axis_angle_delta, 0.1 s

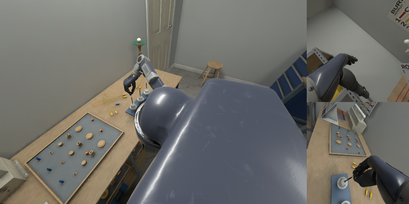R 415 -581 199, -1 9 -100, 71 70 5, 0, tips 15 40 124, 24 54 127, 6 47 124, -10 43 56, -22 42 51. L 398 457 393, 34 71 -62, -45 -46 -77, 96, tips 15 12 123, 21 -106 124, 4 -106 125, -13 -107 122, -28 -104 102. Base. Head -70 46. Camera 60 -77 722, 23 -65 -72, -94 -34 0

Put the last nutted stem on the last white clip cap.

right position: -0.1 0.0 -1.1; rotation: 0.93 0.37 0.00 1.6; gripper: 0.0; thumb: 0.0 0.7 -0.2; index: -0.2 -0.7 -0.2; middle: 0.0 -0.1 -0.1; ring: 0.0 0.0 0.0; little: 0.0 0.0 0.0
left position: 0.0 0.0 0.0; rotation: -0.85 0.51 0.14 0.1
